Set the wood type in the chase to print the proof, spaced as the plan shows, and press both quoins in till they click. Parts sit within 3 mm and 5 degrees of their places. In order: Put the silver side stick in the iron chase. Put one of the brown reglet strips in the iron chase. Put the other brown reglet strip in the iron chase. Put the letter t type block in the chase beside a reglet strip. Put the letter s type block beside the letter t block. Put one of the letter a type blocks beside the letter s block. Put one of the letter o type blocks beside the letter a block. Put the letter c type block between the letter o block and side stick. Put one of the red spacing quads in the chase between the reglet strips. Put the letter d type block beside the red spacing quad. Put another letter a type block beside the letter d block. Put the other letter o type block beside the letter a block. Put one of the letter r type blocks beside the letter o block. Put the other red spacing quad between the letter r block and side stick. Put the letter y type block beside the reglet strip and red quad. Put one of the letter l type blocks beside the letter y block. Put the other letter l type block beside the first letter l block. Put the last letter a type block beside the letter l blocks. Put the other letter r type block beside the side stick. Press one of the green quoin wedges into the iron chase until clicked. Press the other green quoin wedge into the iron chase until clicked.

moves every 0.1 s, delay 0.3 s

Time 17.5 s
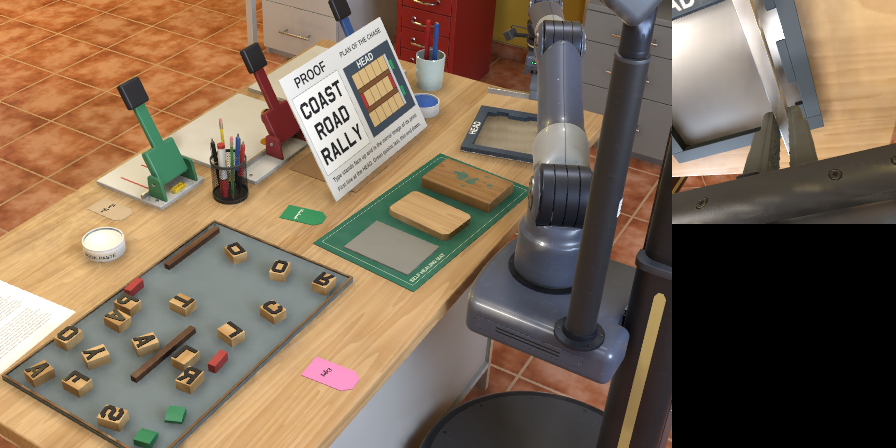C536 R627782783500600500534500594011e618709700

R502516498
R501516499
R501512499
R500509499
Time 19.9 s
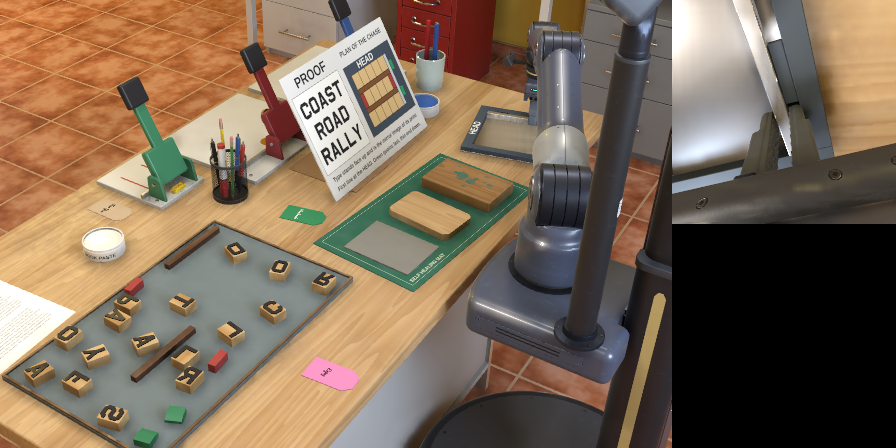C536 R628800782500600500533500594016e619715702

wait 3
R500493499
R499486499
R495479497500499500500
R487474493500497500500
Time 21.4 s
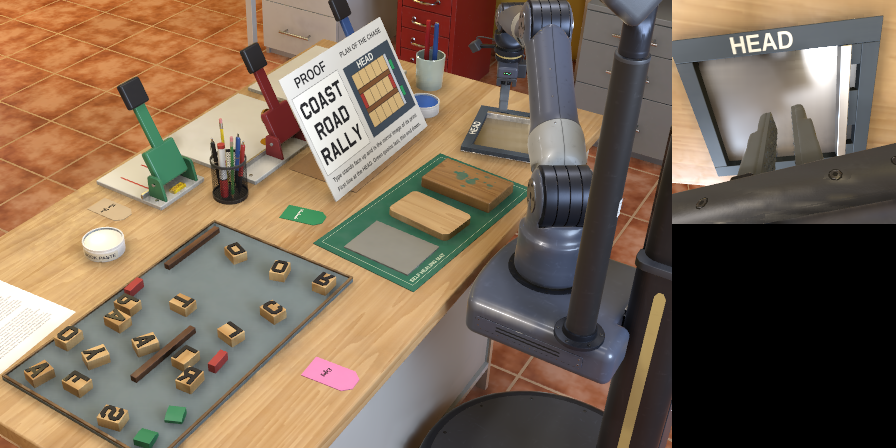C536 R597781767500600500509500600020e605691690

R445500471499487501500
R446502472499487500500
R446504472500488500500
R447505472500488501500
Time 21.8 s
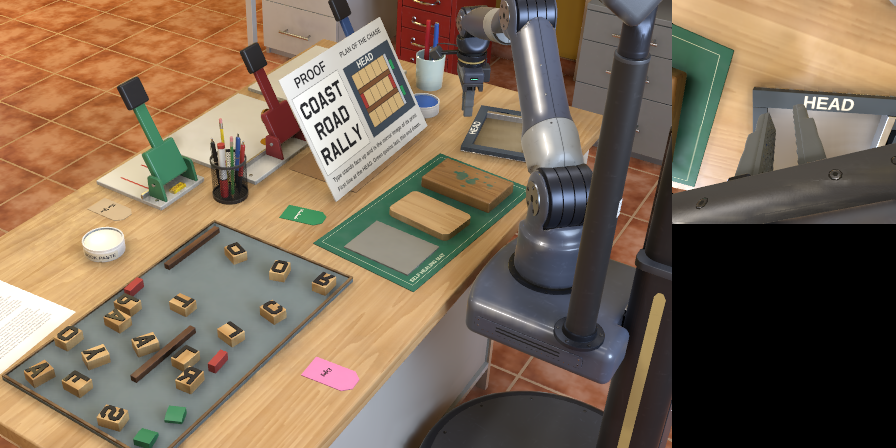C536 R576780756500600500492500600020e594684682

R454505476500489501500
R463505480500491500500
R475504487500495500500
R485502492500497501500
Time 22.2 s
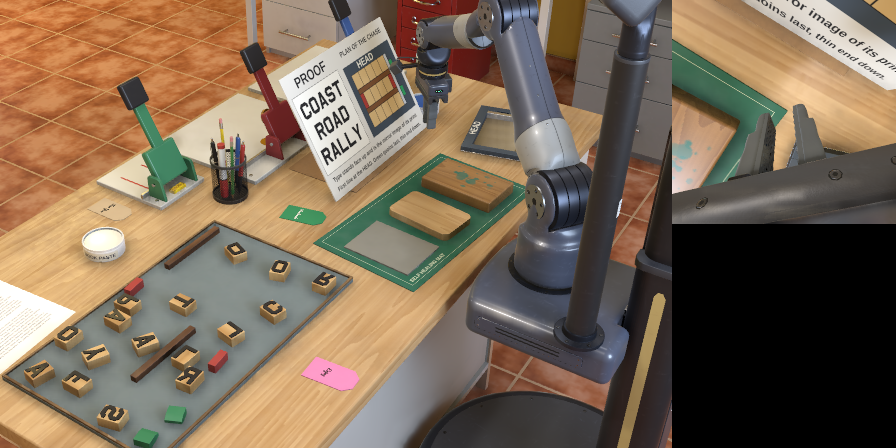C536 R554783745500600500474500597020e583682677

R494501496
hold
R500499499
hold
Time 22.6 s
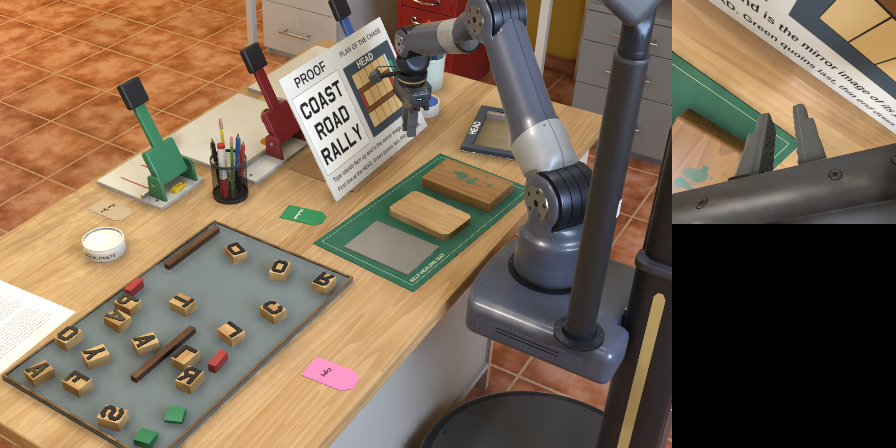C536 R546784741500600500469500595020e580682675

hold
hold
R502500500
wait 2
R501499500
hold
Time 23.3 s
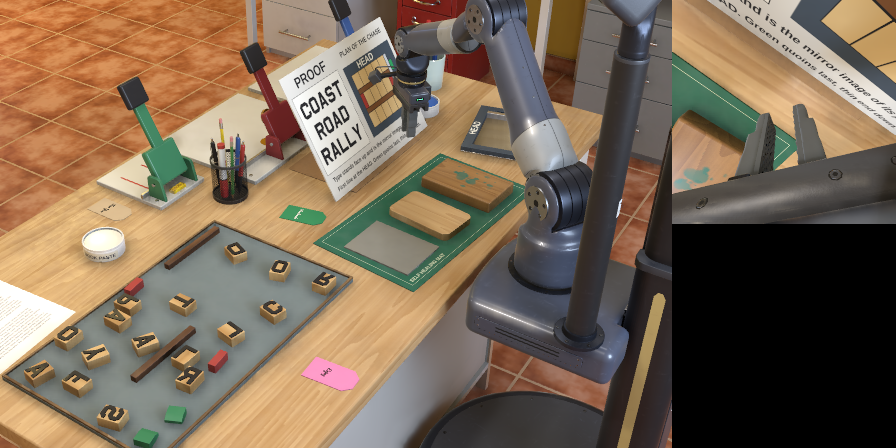C536 R546784741500600500469500595020e580682675

hold
B500503500
B500514500
B499529500
B499542500
B498551500
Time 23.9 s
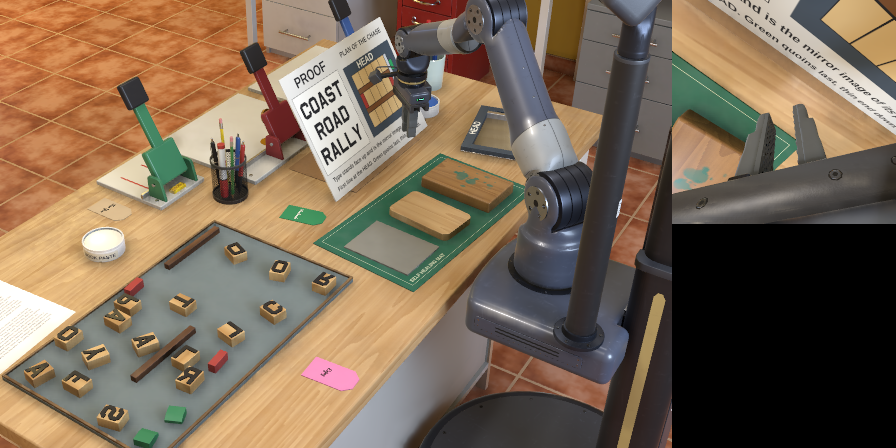C536 R545784739499600500469500595020e578682673

B498557500
B498558500
B499554500
B499548500
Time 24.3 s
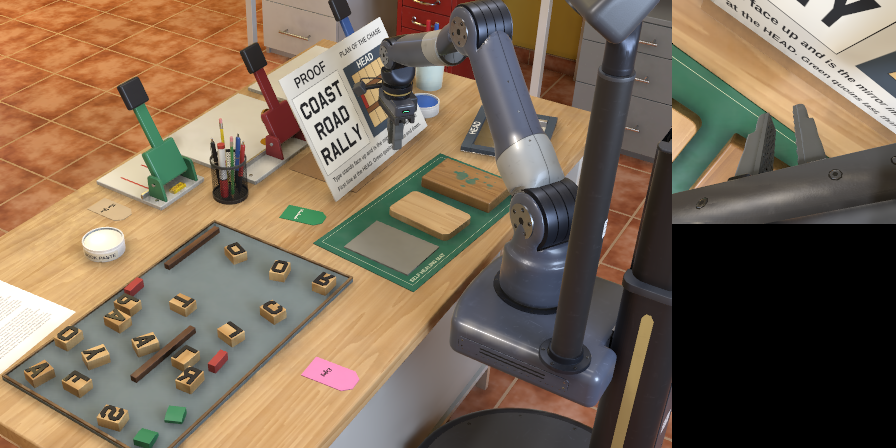C536 R534784720500600500469500595020e567682655

B499537501
B499524501
B500510500
hold
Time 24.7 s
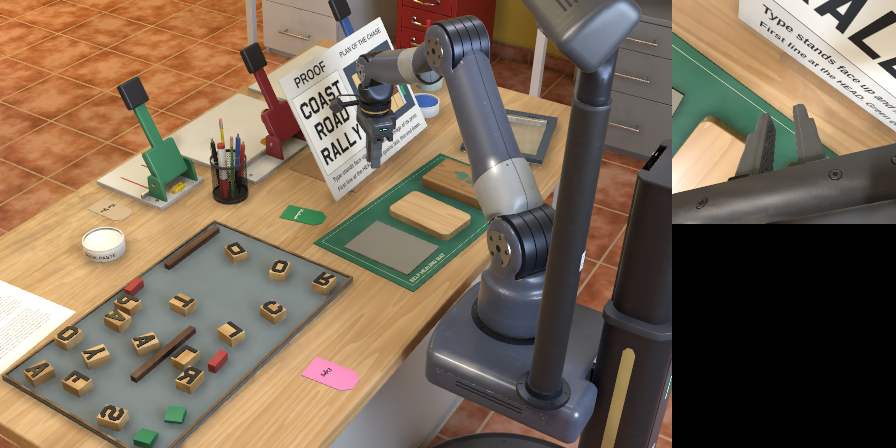C536 R522784702500600500469500595020e556682637

hold
hold
hold
R500499493500499500500
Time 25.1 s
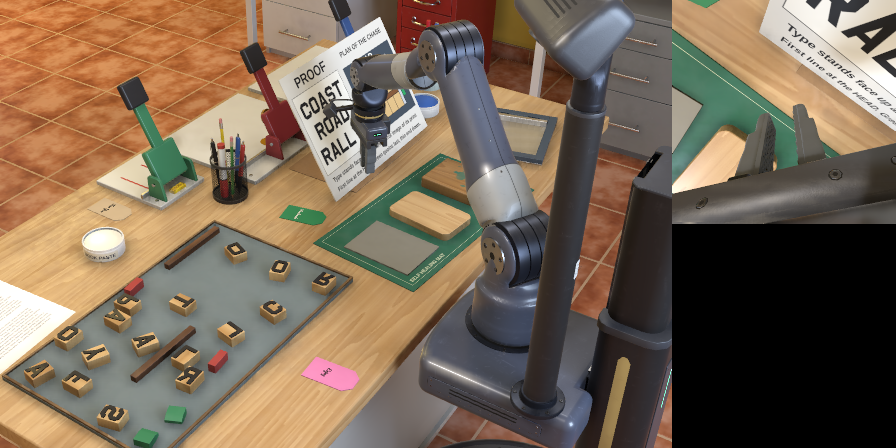C536 R521784701500600500469500595020e554682635

R499498485500498500500
R496496473500496500500
R492495462500493500503
R485495452500491500500
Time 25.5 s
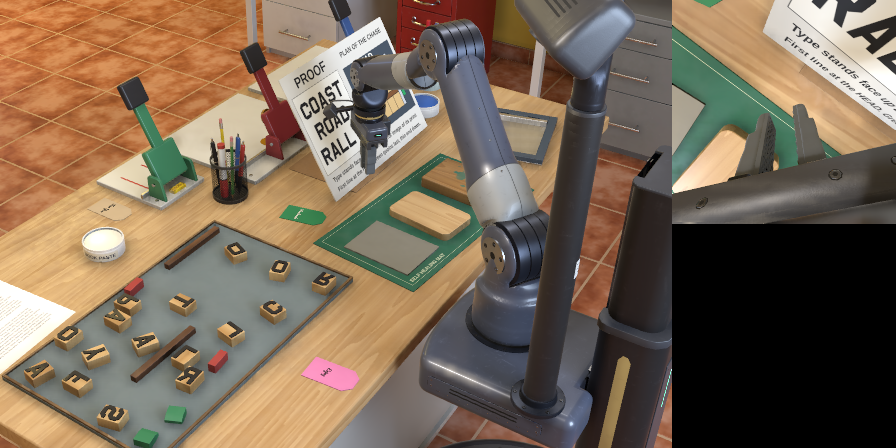C536 R521784698500600500467500594020e554681633

R476495448500489500500
R465497450500487500500
R457499457500487500500
R450501465500487500500
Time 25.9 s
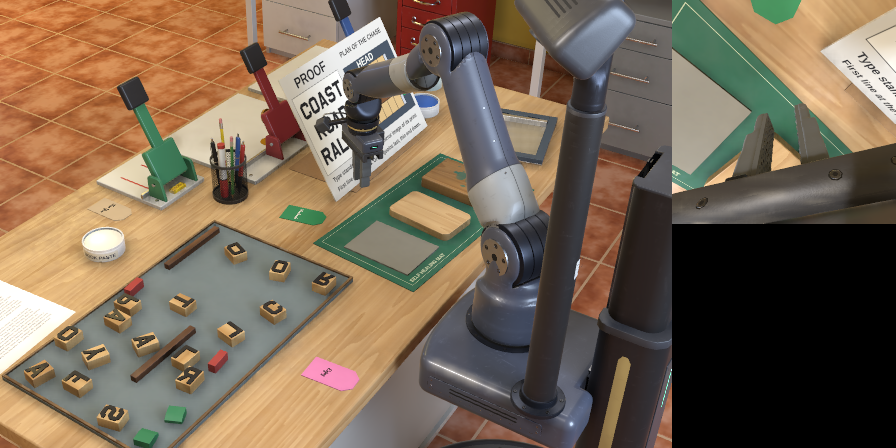C536 R512782675500600500453500588023e553673621

R445502473500488500503
R442504480499488500500
R440504485499489501500
R438505489500489501500
